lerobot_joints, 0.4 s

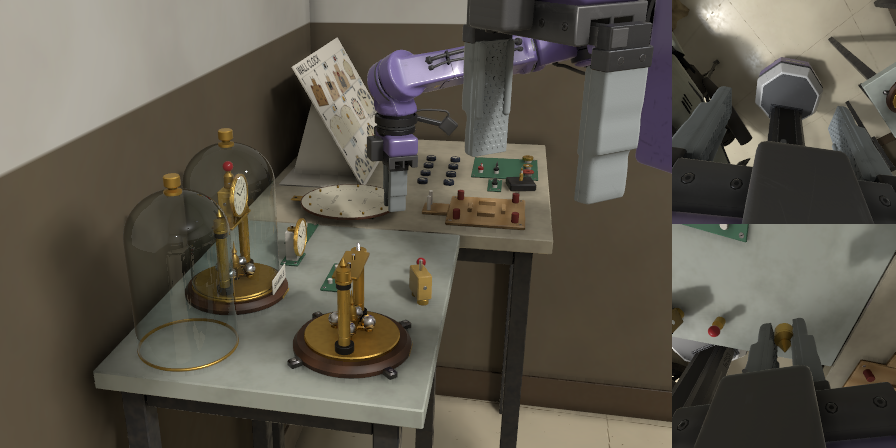R joints 108 134 62 116 -78 -98 30, 217 -581 102, 0 -1 -100, -24 -97 0, 18. L joints 142 19 46 82 -9 -99 70, 531 125 414, 0 0 -100, 0 -100 0, 94. Torso joints 820. Base. Camera 836 473 551, -40 -84 -37, -90 44 -2
{"right_j1.pos": 107.9, "right_j2.pos": 133.5, "right_j3.pos": 61.6, "right_j4.pos": 115.6, "right_j5.pos": -78.1, "right_j6.pos": -98.1, "right_j7.pos": 30.5, "right_grip.pos": 19, "left_j1.pos": 141.8, "left_j2.pos": 19.3, "left_j3.pos": 46.3, "left_j4.pos": 81.5, "left_j5.pos": -8.7, "left_j6.pos": -99.4, "left_j7.pos": 69.7, "left_grip.pos": 100, "t1.pos": 819.7, "forward.pos": 0.0, "left.pos": 0.0, "turn_left.pos": 0.0}

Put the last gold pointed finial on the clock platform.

{"right_j1.pos": 111.8, "right_j2.pos": 126.7, "right_j3.pos": 59.9, "right_j4.pos": 122.9, "right_j5.pos": -74.4, "right_j6.pos": -104.8, "right_j7.pos": -13.0, "right_grip.pos": 0, "left_j1.pos": 141.8, "left_j2.pos": 19.4, "left_j3.pos": 46.3, "left_j4.pos": 81.6, "left_j5.pos": -8.7, "left_j6.pos": -99.3, "left_j7.pos": 69.6, "left_grip.pos": 100, "t1.pos": 820.1, "forward.pos": 0.0, "left.pos": 0.0, "turn_left.pos": 0.0}
